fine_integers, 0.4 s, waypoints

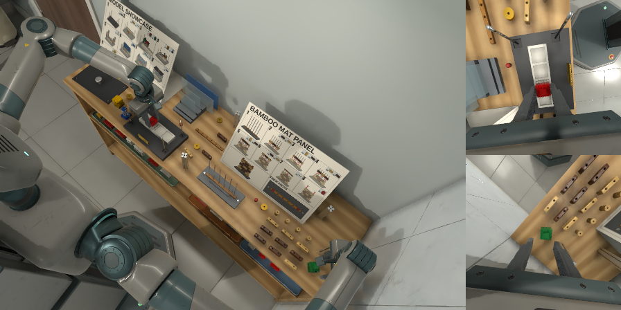R 371 -765 78, 0 0 -100, 91 41 0, 52. L 539 82 68, 0 1 -100, -98 17 0, 34. Base. Camera 73 -467 1141, 42 15 -89, 50 -86 9
37107,-76538,7801,-17023,-26388,14,5179,53945,8197,6834,-20181,24067,100,3425,0,0,0

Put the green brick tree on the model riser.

36873,-74808,7818,-16229,-26906,-34,5179,53921,8173,6755,-20187,24075,99,4414,0,-3,-2
